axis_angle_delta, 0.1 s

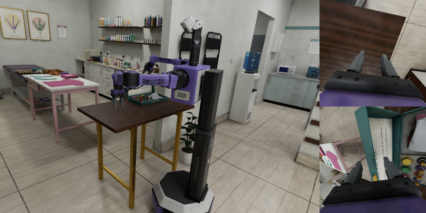R 711 -439 247, 51 -13 -85, -82 21 -53, 63. L 495 280 123, 0 0 -100, 28 96 0, 49. Base. Camera -396 1362 579, 43 -85 -31, -88 -47 7

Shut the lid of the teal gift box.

right position: 1.2 -0.3 -2.2; rotation: -0.31 -0.89 -0.34 0.1
left position: 0.0 0.0 0.0; rotation: -0.77 -0.63 0.12 0.1
